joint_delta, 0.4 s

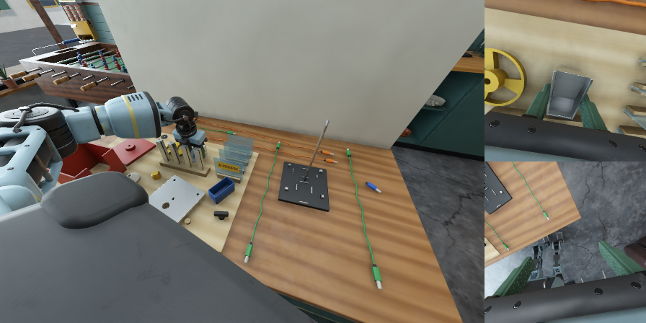R joints 148 54 -86 107 -57 114 -120, 379 -281 405, -1 0 -100, 0 -100 0, 110. L joints 93 70 -85 91 -100 72 -149, 504 480 33, 14 2 -99, 16 -99 0, 46. Torso joints 453. Base. Head 32 45. Camera 155 43 520, 60 37 -71, 53 -85 0

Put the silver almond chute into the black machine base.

R500501500501500500500500 L509503505506502514502490 B500500500
